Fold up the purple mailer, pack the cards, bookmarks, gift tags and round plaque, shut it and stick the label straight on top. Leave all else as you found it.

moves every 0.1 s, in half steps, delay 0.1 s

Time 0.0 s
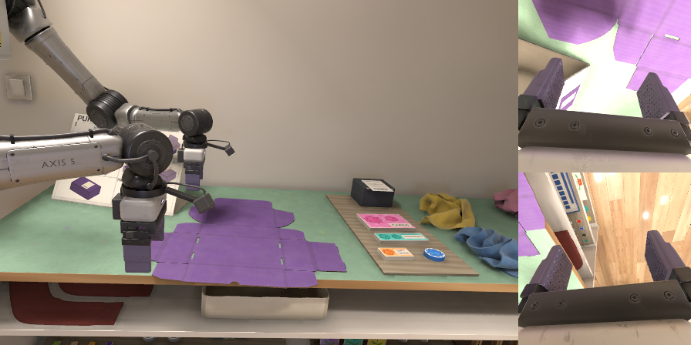C517 R454580379500600500506500400094e383532338 L456587492500600500506500400094e381542526

hold
R500494500 L500494500
R500482500e500482500 L500482500e500482500
R502466499e500464500 L500466500e500464500
R502452499e500454500 L502452499e500454500
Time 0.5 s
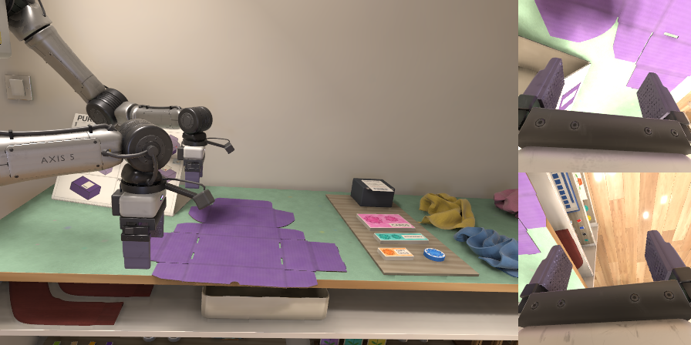C517 R454577379500600500506500400094e383530338 L455584492500600500506500400094e381540526

R500446500e501454497 L500446500e501456502
R498450501e501456497 L500450500e501456502
R500458500e500458500 L500460500e500458500
R500462500e500460500 L500462500e499458498
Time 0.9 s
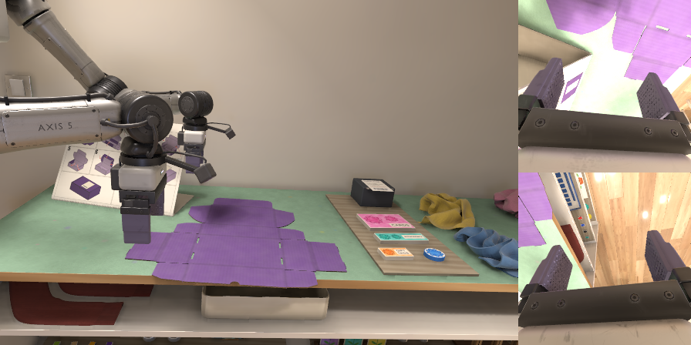C517 R454567379500600500506500400094e384520338 L456574492500600500506500400094e382531526

R500466500e499460503 L500464500e499460498
R500478500e499468503 L500476500e499466498
hold
hold
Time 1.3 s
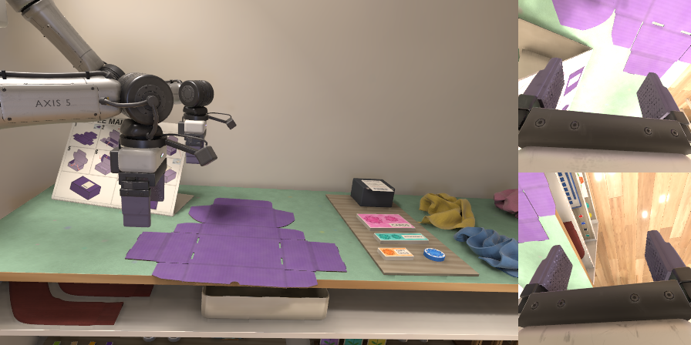C517 R454560379500600500506500400094e383512338 L456567492500600500506500400094e381522526

hold
hold
hold
R471508509500502500460 L476506492500502500460
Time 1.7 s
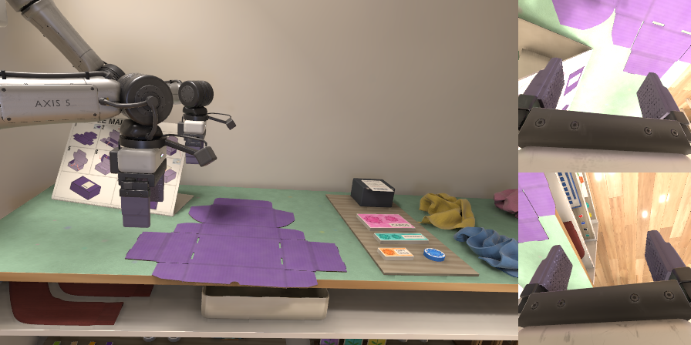C517 R454561379500600500506500400094e383512338 L456567492500600500506500400094e381522526

R438518517500504500460 L449514483500504500460
R405528525500504500460 L417524473500506500460
R393532529500506500500 L407526468500506500460
R386534532501508502460 L400528467500506500460
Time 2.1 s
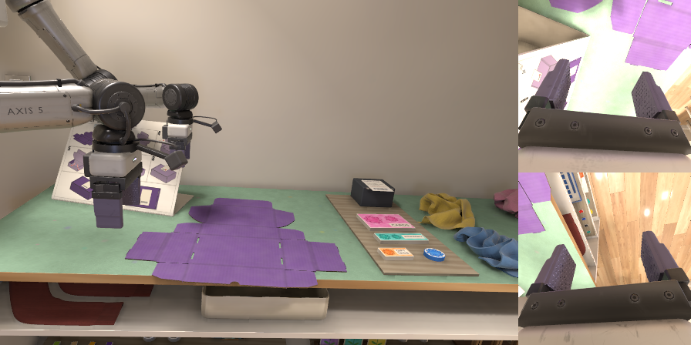C517 R440565383501600500504500400080e376515335 L443570487500600500503500400075e374526527

R384536532501508502460 L398530465500506500460
R384534532500506500460 L395530464500506500460
R384534532500506500460 L398528465501508502460
R384534532500506500460 L398528465501508502460
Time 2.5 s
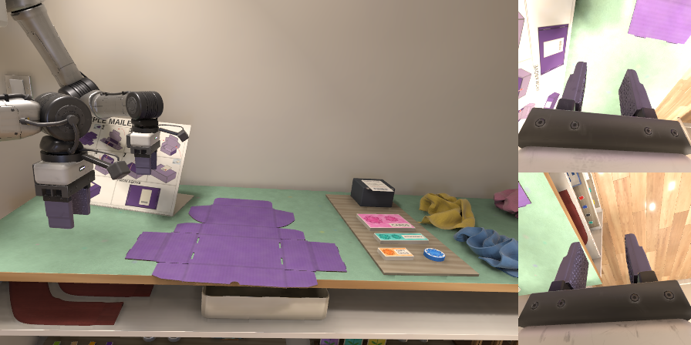C517 R418571389500600500499500400048e360520332 L424576481501600500499500400043e358534530

R384534532500508500461 L397528464500506500466
R384536532501508502500 L397528464498506501500
R385536534501506502500 L398528465498508501500
R385534534500506500500 L398528465500508500500e439508503
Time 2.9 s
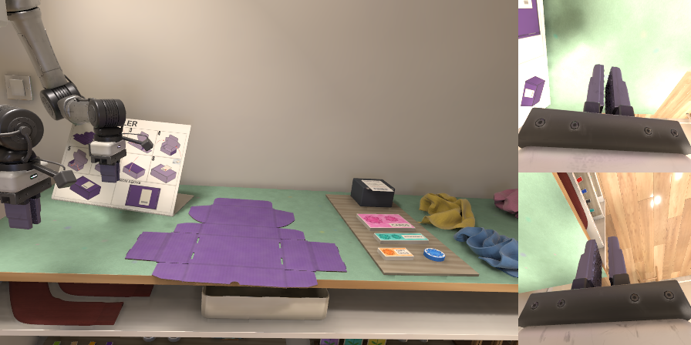C517 R390580397500600500492500400008e344523331 L399583472500600500493500400003e343538530

R384534532500506500500 L398528465500508500500
R384534532500506500500e431506509 L398528465500506500500
R384534532500508500500 L398528465500506500500
R384534532500508500500 L399528463500508500500
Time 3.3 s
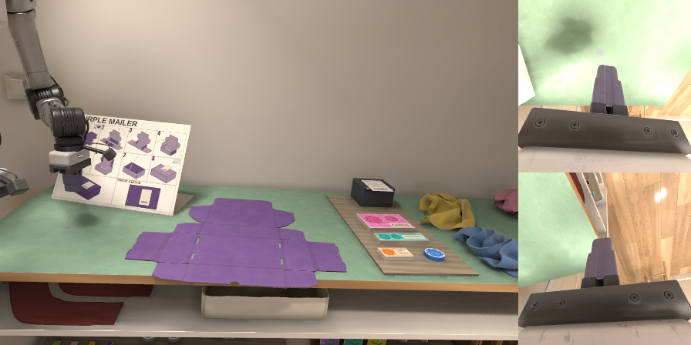C517 R365587404500600500488500401000e329525333 L377589465501600500488500401000e330539530

R388532531500506500500 L401526464501508502500
R403528527500506500500 L417522471500506500500
R426522519 L437516479500504500500
R460512513 L466510489
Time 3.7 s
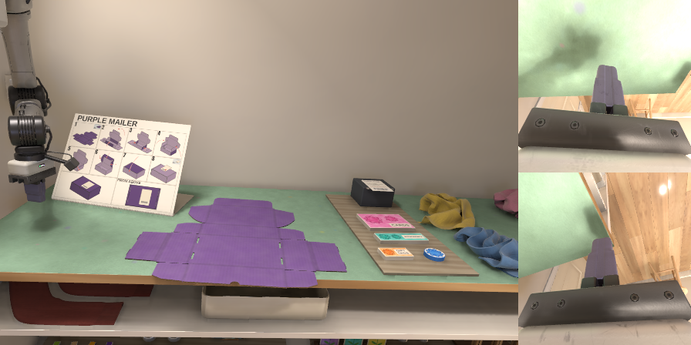C517 R343594410500600500483500401000e314526337 L358594458501600500483500401000e318539528

hold
hold
R500498500
hold
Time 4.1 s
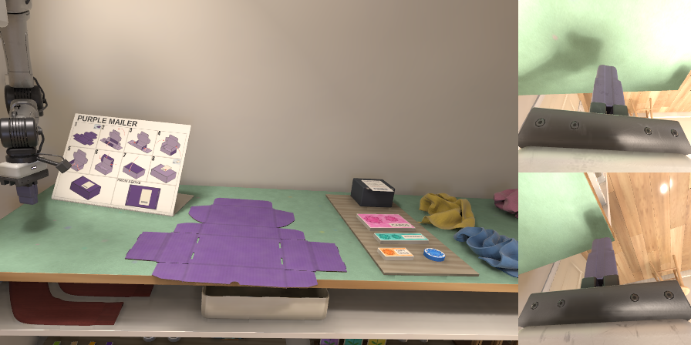C517 R340594411501600500483500402000e310526338 L355595457500600500482500402000e315539528

R500500500 B502500503
B504500507
B508500513
B512500518
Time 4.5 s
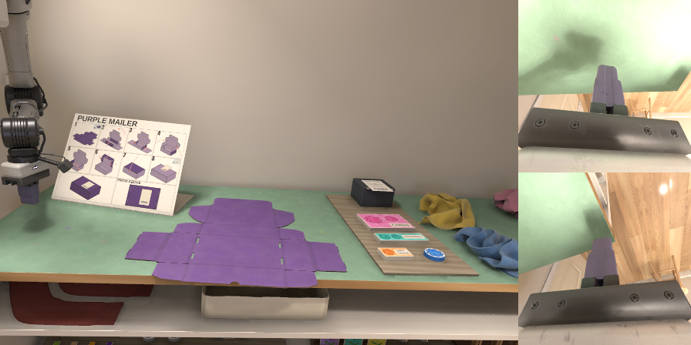C517 R341594411500600500484500401000e312526338 L356595457500600500483500401000e315539528

B515500524
B519499529
B523498534
B527498539
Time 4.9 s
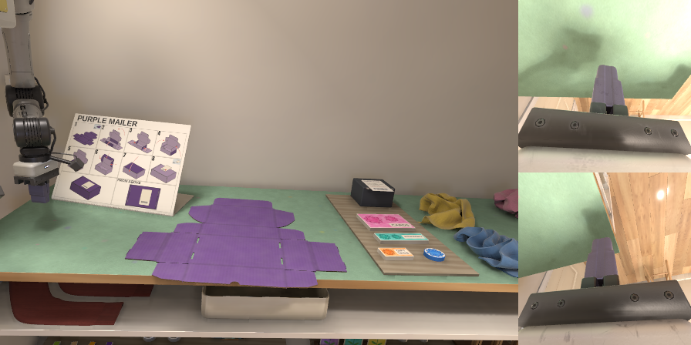C517 R351594413500600500492500400000e325526338 L362595461500600500491500400000e316539527

B530497544
B534495548
B538494552
B543491556
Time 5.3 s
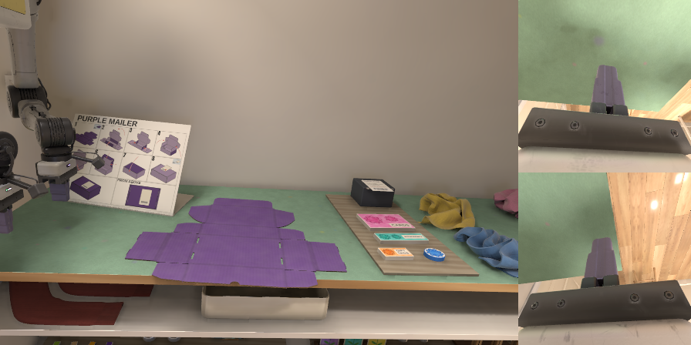C517 R368594417500600500505500400000e352526340 L373595466500600500505500400000e318539526

B546488560
B550485564
B553482567
B556478569
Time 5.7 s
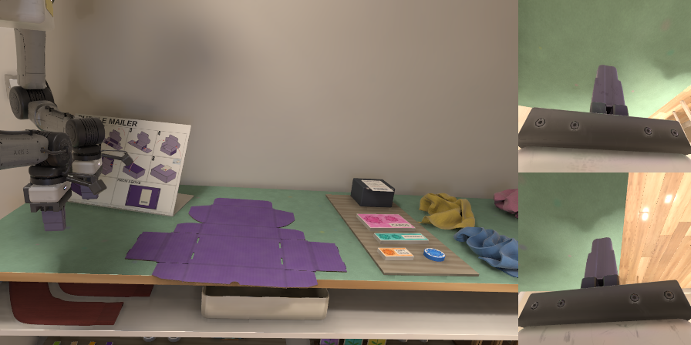C517 R394594424501600500523500403000e391526345 L390595472500600500523500403000e324539522

B558473572
B559468574
B559464576
B559460578
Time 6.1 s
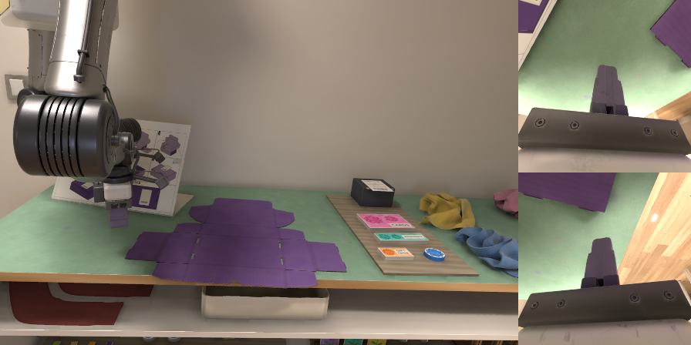C517 R427594433501600500544500410000e439526355 L412595479500600500544500410000e336539514

B558455579
B557450579
B555447579
B551444579
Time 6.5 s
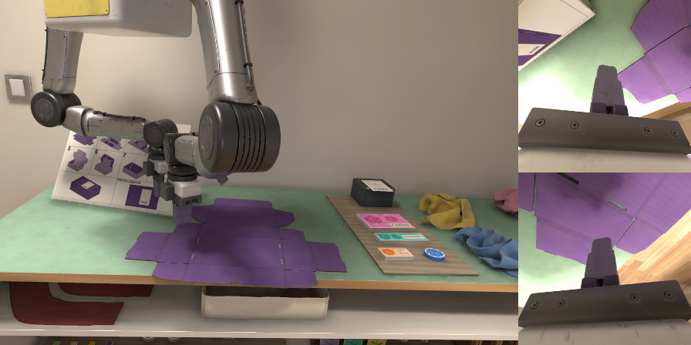C517 R461594444501600500564500423000e491526372 L436595485500600500563500423000e354539503

B546442579
B543440579
B538439578
B533439576
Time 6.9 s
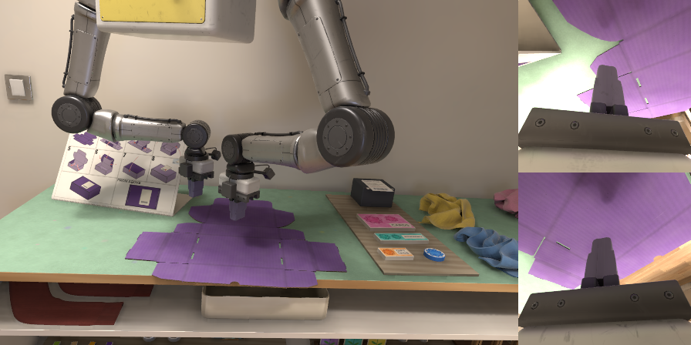C517 R494594455501600500580500440000e540526393 L460595490500600500580500440000e376539488

B529439574
B524441572
B519443569
B515446566
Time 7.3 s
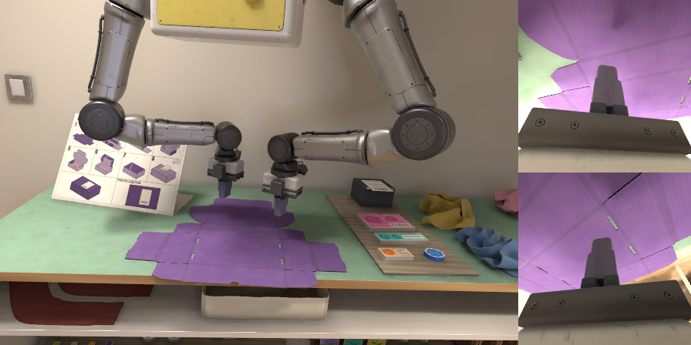C517 R521594465501600500591500459000e580526416 L480595492500600500591500459000e399539472

L499500498 B512449563
B508453559
B505458555
B504462552
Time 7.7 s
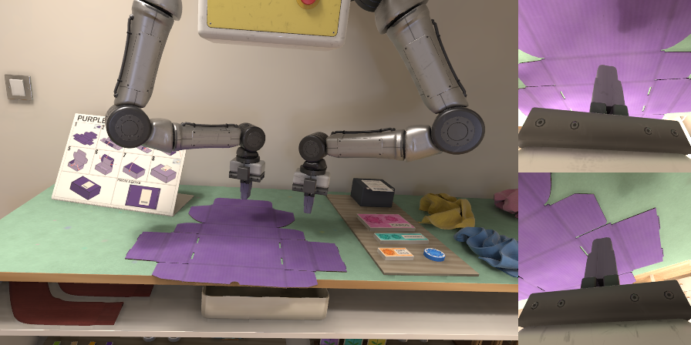C517 R538594473500600501597500474000e608526437 L494595492500600500597500474000e420539458

B502465548
B500469543
B499473538
B498478533
